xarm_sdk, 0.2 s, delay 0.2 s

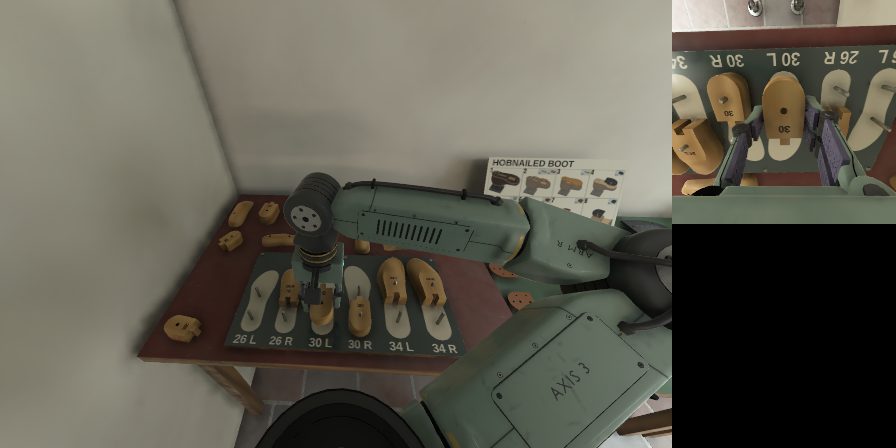R 500 43 917, 0 0 -100, 4 100 0, 47. Base. Camera 240 3 1352, 76 3 -65, 4 -100 0
arm.set_servo_cartesian([500.1, 42.9, 917.4, -179.8, 0.0, 178.0])
arm.set_gripper_position(334)
base.move(0.0, 0.0, 0.0)

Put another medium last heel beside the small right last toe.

arm.set_servo_cartesian([499.2, 42.8, 892.3, -179.8, 0.0, 178.0])
arm.set_gripper_position(266)
base.move(-0.1, -0.1, 0.0)
